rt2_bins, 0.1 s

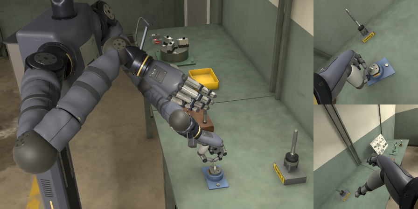R 509 -251 506, 63 50 -60, 64 -76 3, 96, tips 15 -12 123, 21 106 124, 4 106 125, -13 107 122, -28 104 102. L 531 -2 63, 6 2 -100, -92 -38 -7, 0, tips 18 -37 106, 19 -54 108, 7 -45 63, -10 -42 56, -22 -41 51. Base. Camera 634 -1154 1023, -21 82 -53, 97 22 -5

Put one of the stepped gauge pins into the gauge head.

0 128 128 128 128 128 128 0 128 128 128 128 128 128 128 128 128 128 128 128 128 128 128 128 128 128 128 128 128 255 128 128 128 128 128 128 128 128 128 128 128 128 128 128 128 128 128 128
